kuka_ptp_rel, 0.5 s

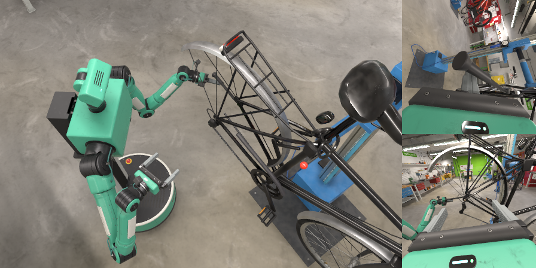R joints 26 49 31 141 -78 71 0, 398 -271 1369, 61 79 -7, 79 -60 10, 110. L joints 7 8 21 129 -150 65 47, 592 373 1083, 96 -8 -26, 19 -48 86, 0. Torso joints 706. Camera 605 -787 2567, -5 48 -87, 100 6 -3

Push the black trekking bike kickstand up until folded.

R: PTP_REL {A1 -0.05, A2 -0.04, A3 -0.02, A4 -0.02, A5 -0.04, A6 0.00, A7 -0.06}
L: PTP_REL {A1 10.31, A2 12.49, A3 -3.01, A4 6.72, A5 1.17, A6 17.92, A7 0.38}
L: GRIP(0.5)
